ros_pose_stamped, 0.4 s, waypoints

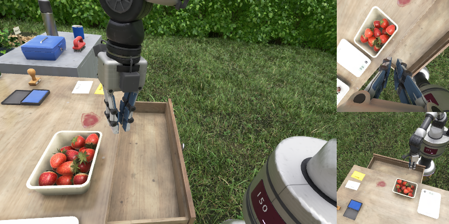R 574 -138 344, 11 2 -99, -89 -45 -10, 15. Camera 521 200 626, -15 -79 -59, -99 10 11
pose: {position: {x: 0.5745, y: -0.1382, z: 0.3442}, orientation: {x: -0.851, y: 0.523, z: -0.039, w: 0.038}}
gripper: {position: 0.0155}

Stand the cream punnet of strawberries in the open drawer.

pose: {position: {x: 0.6431, y: -0.1095, z: 0.2431}, orientation: {x: -0.705, y: 0.705, z: -0.057, w: 0.054}}
